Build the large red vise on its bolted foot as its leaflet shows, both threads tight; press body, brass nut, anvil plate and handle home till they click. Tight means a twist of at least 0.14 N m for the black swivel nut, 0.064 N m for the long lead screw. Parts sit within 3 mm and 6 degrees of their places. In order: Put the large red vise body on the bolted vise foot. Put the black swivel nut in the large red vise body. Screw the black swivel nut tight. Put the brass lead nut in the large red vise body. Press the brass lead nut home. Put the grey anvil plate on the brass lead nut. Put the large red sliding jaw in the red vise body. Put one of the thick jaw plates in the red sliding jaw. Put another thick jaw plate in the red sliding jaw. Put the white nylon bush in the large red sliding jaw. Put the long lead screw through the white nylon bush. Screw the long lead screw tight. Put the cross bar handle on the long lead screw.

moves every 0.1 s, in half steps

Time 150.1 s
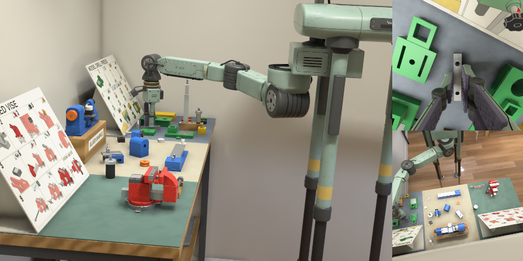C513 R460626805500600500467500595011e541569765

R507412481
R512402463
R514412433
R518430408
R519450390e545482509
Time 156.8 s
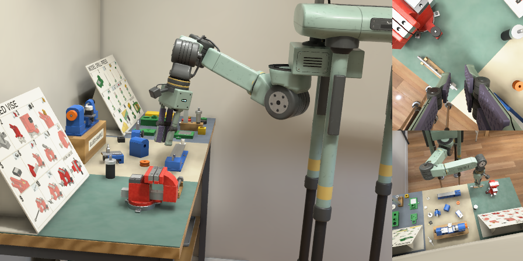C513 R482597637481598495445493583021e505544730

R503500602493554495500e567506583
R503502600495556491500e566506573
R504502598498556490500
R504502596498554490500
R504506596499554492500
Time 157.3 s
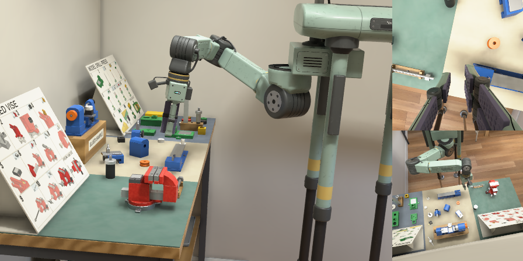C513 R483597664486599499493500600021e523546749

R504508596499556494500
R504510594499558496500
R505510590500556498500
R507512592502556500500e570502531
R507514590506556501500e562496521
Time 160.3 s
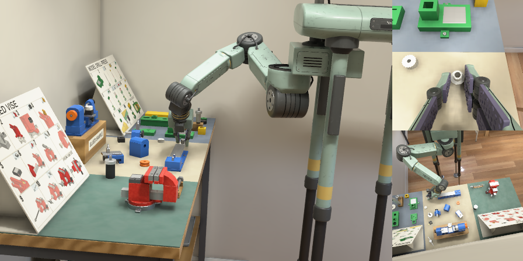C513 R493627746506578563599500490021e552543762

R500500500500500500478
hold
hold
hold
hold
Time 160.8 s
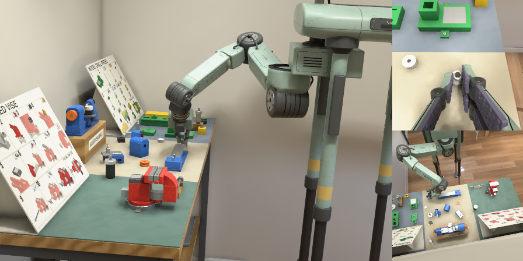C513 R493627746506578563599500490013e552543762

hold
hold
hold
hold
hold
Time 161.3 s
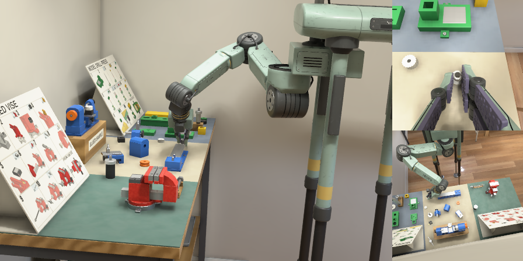C513 R493627746506578563599500490012e552543762

R499476494497496495500
R497452481489492490500
R493436450477484489500
R489434422468476487500
R488440401459472490500e508502503
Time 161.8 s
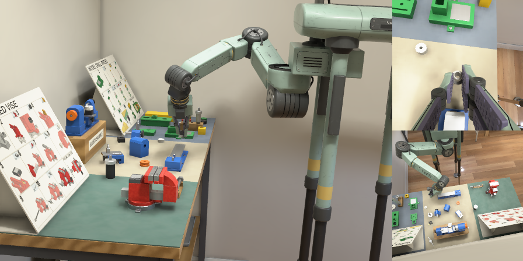C513 R492615736506586551600492502012e555538761

R487448395455470493500e505518509
R488454391454468497500e500528512
R490458391456468499500
R490460389459464502500
R489462385463460503500
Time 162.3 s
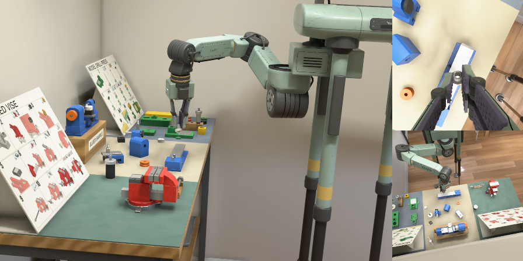C513 R489602708498599516594496534012e553544763

R491464381476454500500
R493468384488452496500
R492472377494448497500e401492457
R490478379496450499500e399492446
R490486379497452493500e395492434
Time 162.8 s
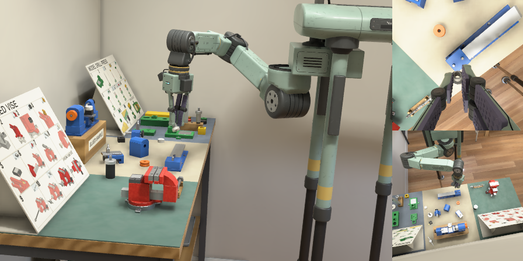C513 R487593676496600502569501572012e531543754

R487492381498456488500e391492417
R486498379497460477500e389502405
R485500381495464469500e393514393
R484504378491468462500e398530386
R481506382488472460500e410540383
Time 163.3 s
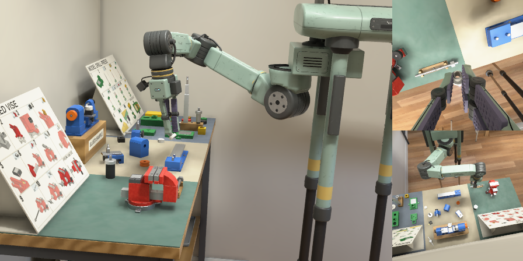C513 R484592643520598501538492592012e503545727

R482508380486474459500e421548379
R481508382485478463500e439544382
R482510380485478467500e454526376
R479512382483482475500e467522380
R478514390486488486500e478524390
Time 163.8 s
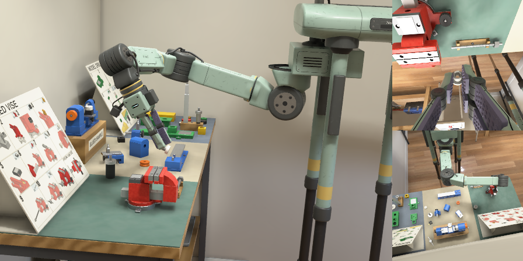C513 R479594611551586497514495599012e487554693

R480520404489492492500
R487526441
R494528475
R495520495
hold
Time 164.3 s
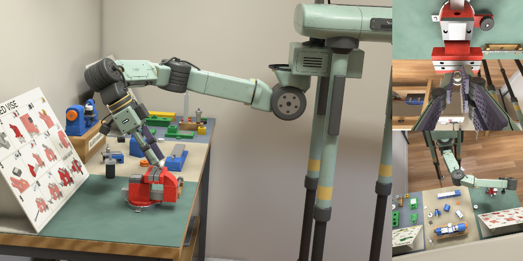C513 R476600597555584495510499599012e485559679

hold
R500498500
hold
hold
R500502500
R500504500500500500521
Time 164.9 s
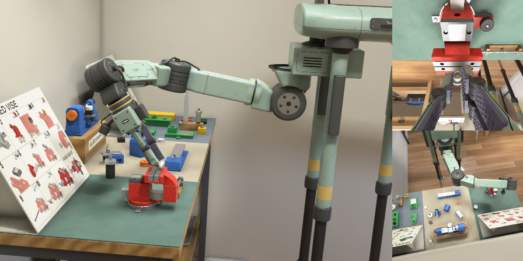C513 R476601597554584495511499599012e485559679

hold
hold
hold
hold
hold
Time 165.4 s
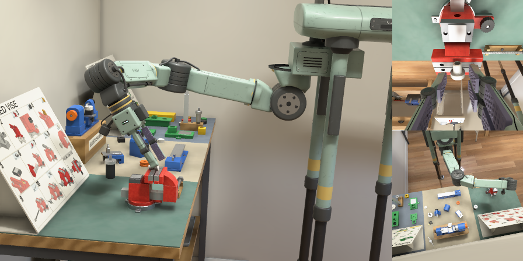C513 R476601597554584495511499599034e485560679

R500496500
R500478500500500502500
R498462498499498508500
R494462485501496522500
R492474471501494536500
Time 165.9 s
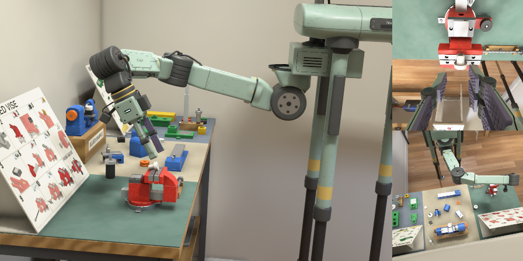C513 R475594594545589496509500600034e486554678

R488482456501492545500
R484486445503490547500
R486494447502490541500
R488498456501492533500
R493500477501498518500
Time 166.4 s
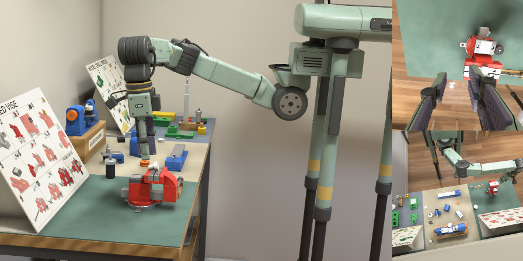C513 R472592582511599500500500600034e491544669

hold
hold
R500498500498500500500
hold
B499497500
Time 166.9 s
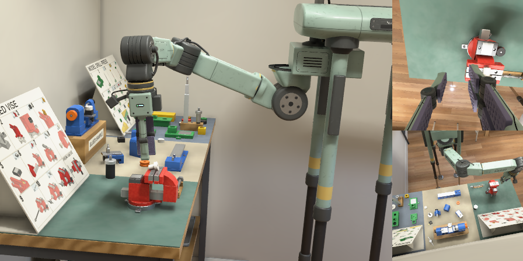C513 R472592582510600499501501600034e491543668

B498493500
B497487500
B496481500
B495476500
B494471500
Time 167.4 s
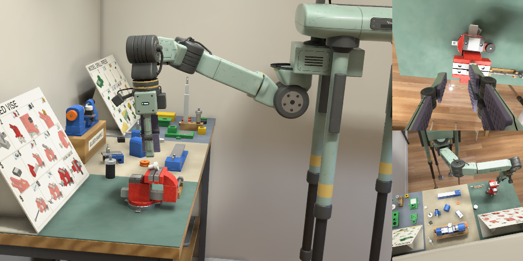C513 R475592591510600499501501600034e493543676

B493467500
B492465500
B491461500
B491459499
B491458499
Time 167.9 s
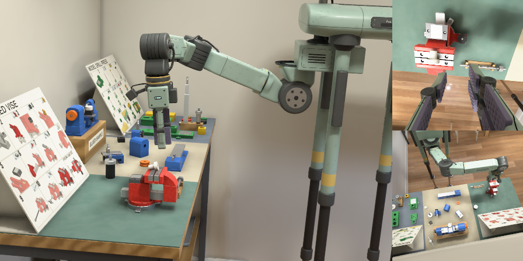C513 R481592611510600499501501600034e500543695

B491458500
R500502498 B491457500
B491459500
B491459500
B492462500
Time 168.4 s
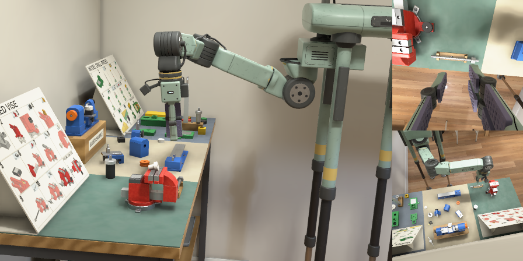C513 R489592632510600499501501600034e507543717

B493465499
B493469499
B494473500
B495477500
B496482500
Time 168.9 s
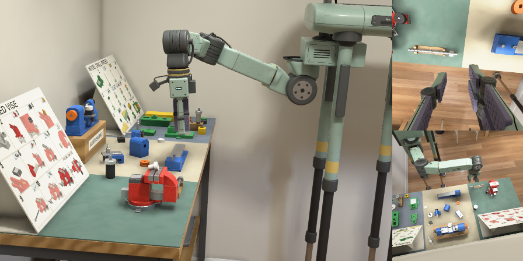C513 R493592648510600499501501600034e512543733

B497488500
B499493500
hold
hold
hold
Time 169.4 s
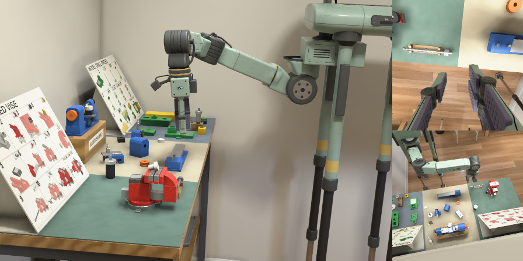C513 R494592650510600499501501600034e513543737

hold
hold
R500504476499498510500
R497508449499496522500
R498512429495494534500e512492461
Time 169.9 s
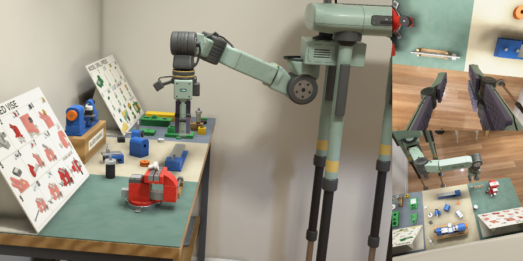C513 R494593643499600498499502600034e514542733

R495514426488494543500e502508472
R495514428481492548500e494524487
R494512432477490547500e493522495
R495510426480488550500e503506482
R495512422489486549500
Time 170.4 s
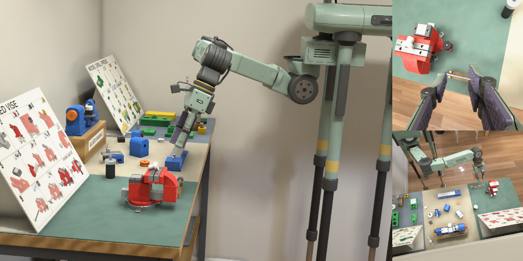C513 R492596624459589481487515598034e514545727

R496514420505488549500
R495514422517494547500
R496510433525500546500
R494508445528504545500
R495506451527508547500
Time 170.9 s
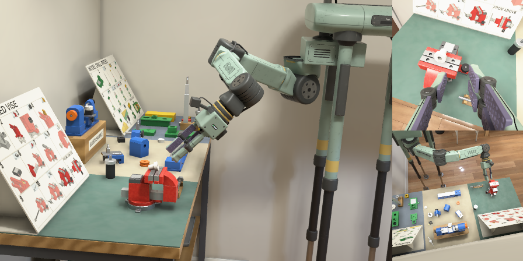C513 R491599606426567495483489598034e526545701

R495506453527508547500
R495508453525506546500
R490508460522506544500
R488506472517504537500
R488504484510502526500
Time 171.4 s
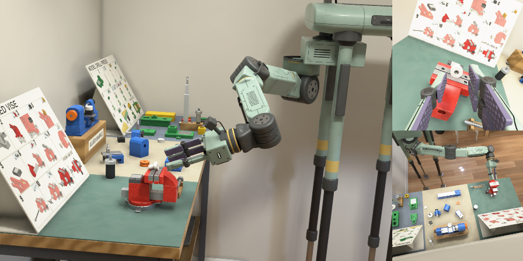C513 R489601596408538509496467594034e544557678

R491502493504500515500
hold
hold
hold
R490504502501496506500
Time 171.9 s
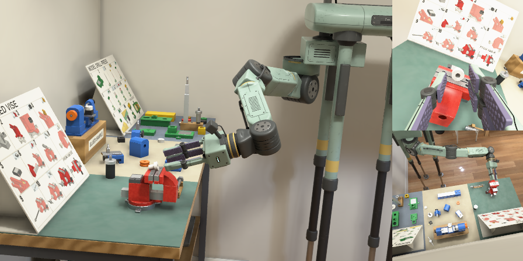C513 R488601595405531509498465594034e545559676

R479508505502492512500
R471512506
R469510503
R477506503500500502500
hold
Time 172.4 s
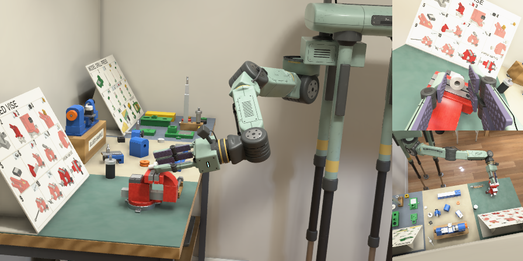C513 R482604596403525507497464593034e543560678

hold
R500500500500500500466
R500500500
hold
hold
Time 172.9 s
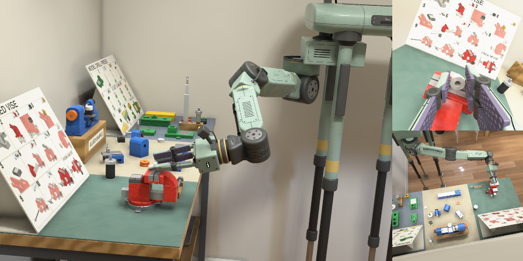C513 R482604596403525507497464593023e543560678

hold
hold
hold
hold
hold
hold
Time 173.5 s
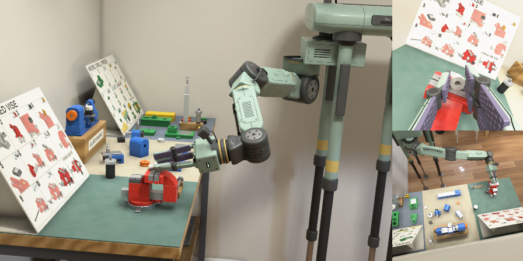C513 R482604596403525507497464593022e543560678

R508486499
R521472497
R552476494493504503500
R578492489489506508500
R587522487486506512500
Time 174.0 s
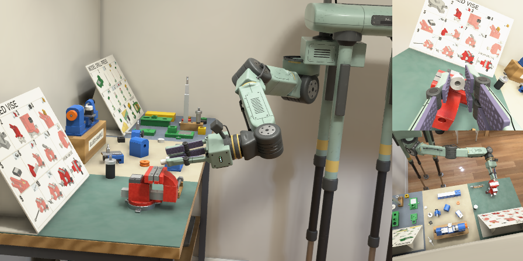C513 R492600595403523507500468595022e546558676

R578546489484508512500
R553568494484508512500
R531576498486506512500
R506562503491504509500
R488534502493502505500
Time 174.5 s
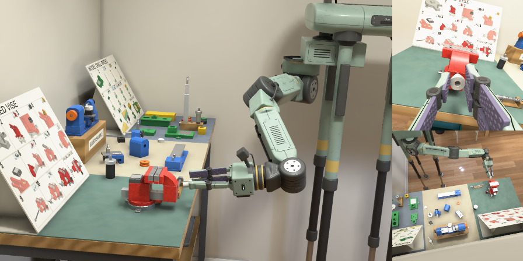C513 R504615593402514511508481598022e554571669

R486512502
R494504501
hold
hold
hold
R496500501
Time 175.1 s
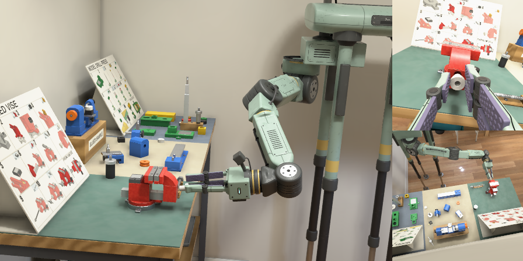C513 R502617594401513511508483598022e554573669

R492500501500502500500
R488500500
R490500501
R492498501
R494496501
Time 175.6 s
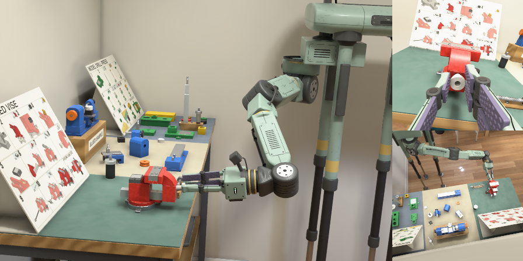C513 R500617594402513512509483598022e553573669

R494496501500500502500
R494498501499500504500
R498500500499500506500
R500500500501500510500
R498502500501500510500
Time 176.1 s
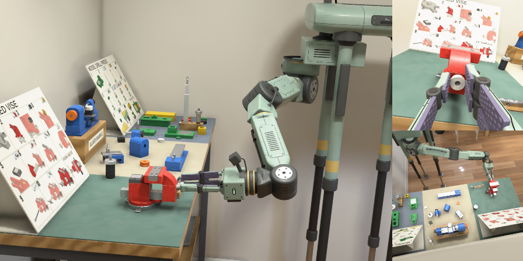C513 R499617594401509511510483598022e554574669

R498504500502500510500
R498504502502500510500
R498504502500500512500
R496502501501500510500
R492502501
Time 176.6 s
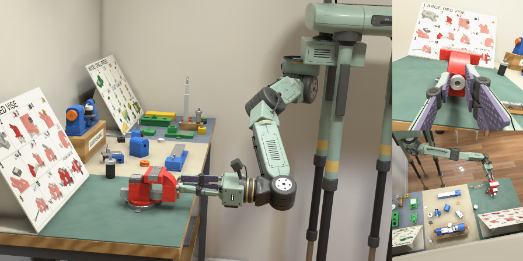C513 R498618594401500512511483598022e556579668

R490500501
R490500502
R492500501
hold
hold
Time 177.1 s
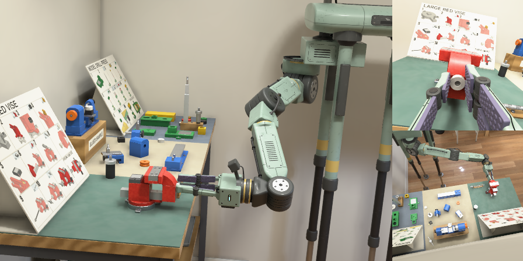C513 R497618594401499512512483598022e556579668

R498500500
R500500500500500500510
hold
hold
hold
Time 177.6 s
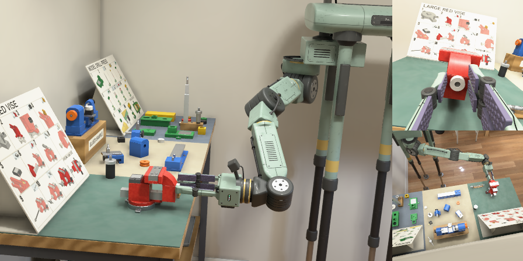C513 R496618594401499512512483598033e556579668

hold
hold
R525500498500500498500
R545500497501498494500
R540500506503494478500
R513498518506488462500
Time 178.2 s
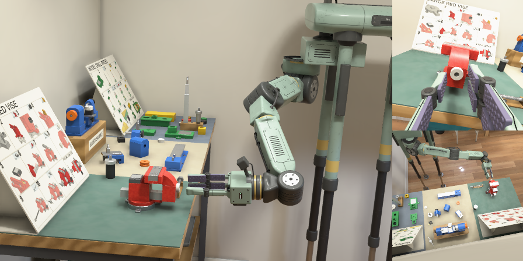C513 R503618595401510508506480598033e554575669

R502494529505482452500
R501494535502478448496e414410576
R501494535500476447500e418420587
R501494536498472447500e418432599
R499494534497468449500
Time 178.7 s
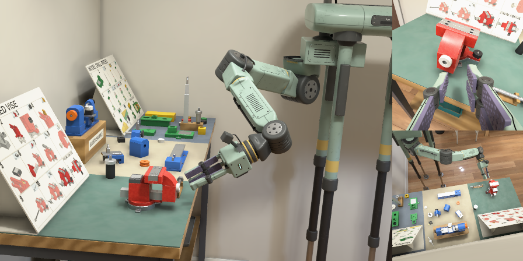C513 R504617604416553487475483595029e532553689

R499494534499466451500
R498494538502460458500
R498494542505456466500e438502620
R495494548511450477500e449510612
R488496553518446489500e464498604
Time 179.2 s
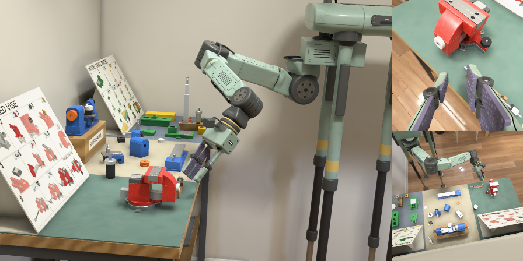C513 R503615615446576464435490576029e515549719

R485498562521444495500
R481502572521446497500
R477504588515444494500
R473504599510444489500
R475502597498448484500
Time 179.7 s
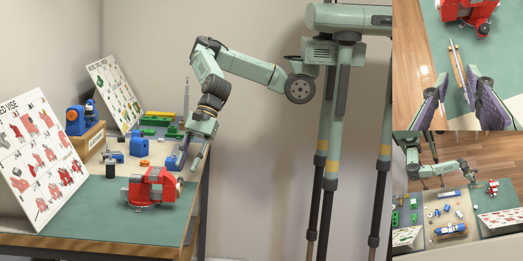C513 R498616637472584453407487533029e511547751

R479504590491452478500
R482508564489462480500
R487512534490474486500
R494510511495488493500
R497504504498496498500
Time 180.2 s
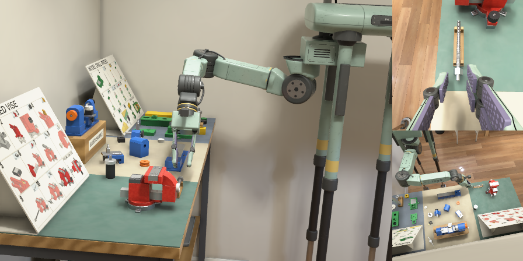C513 R495617648495582443400500509029e511560773

hold
hold
R498522488502502500500
R498542475
R498548469500502500500
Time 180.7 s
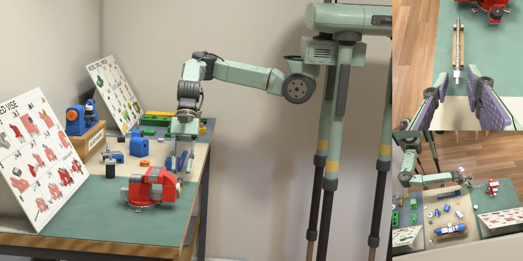C513 R494623645495582443400500509029e510562770

R498538473
R498520486
hold
hold
R500498500500500500471
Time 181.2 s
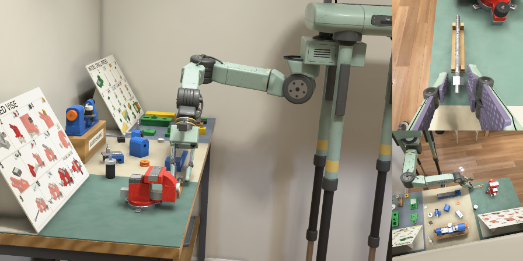C513 R494627643494582443400500510029e509565766

hold
hold
hold
hold
hold
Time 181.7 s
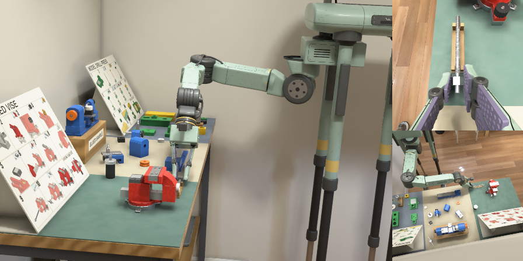C513 R494627643494582443400500510018e509565766

hold
hold
hold
hold
R502478500500502500500
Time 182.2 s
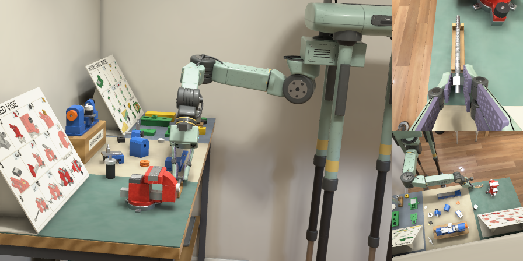C513 R494627643494582443400500510018e509565766

R507456497502508498500
R526456486510524499500
R551468471514538502500
R571474458509550505500e510422421
R582476452501554504500e505462414
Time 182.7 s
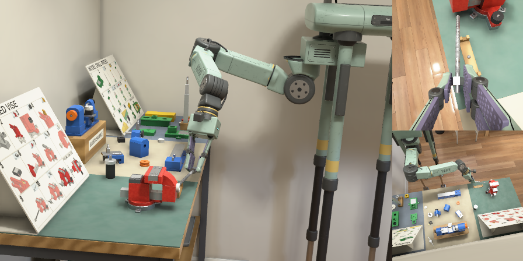C513 R503618637480586453406497535018e510549755

R583478448491554495500e500494417
R575482444484552485500
R565488441481550477500
R554494439482548473500
R544498434482548473500
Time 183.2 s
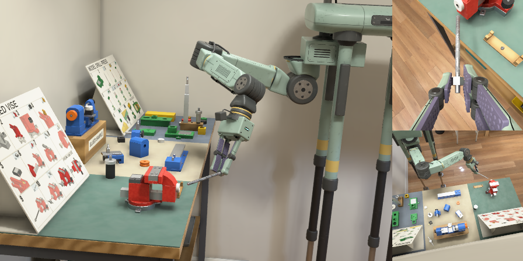C513 R524613620470584455438518576018e511550734

R535502428485550476500
R525506427498552484500
R519508426513552494500
R515510429521550505500
R512508433527548512500
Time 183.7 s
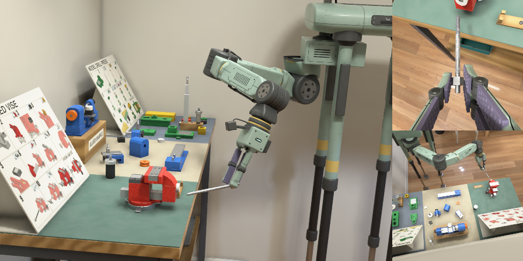C513 R530616601459589478481515597018e522552703

R509506441526546518500
R506506446523544524500e618514374
R493504465513534520500e592512413
R485500482506524515500e555514454
R484500498501512508500
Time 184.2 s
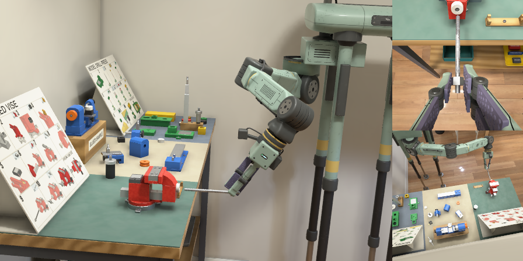C513 R529617591444583507512500599018e546556676

hold
R498498500
R498498500
hold
R496500499
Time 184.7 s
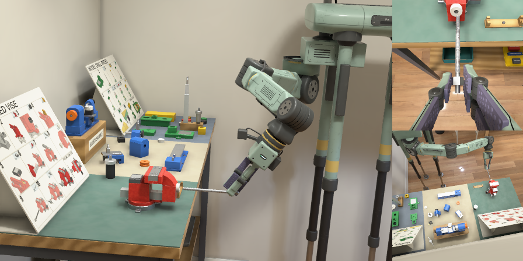C513 R528617591443582507512500599018e547557676

R492498499502496502500
R492498501501496504500
R492496501499496504500
hold
hold
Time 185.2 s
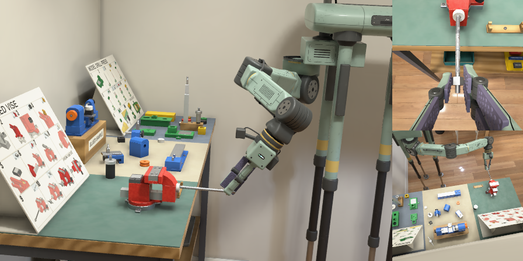C513 R527616591442581505509500600018e546556676

R496500499
R492500501
R490500501
R488500500
R500500500
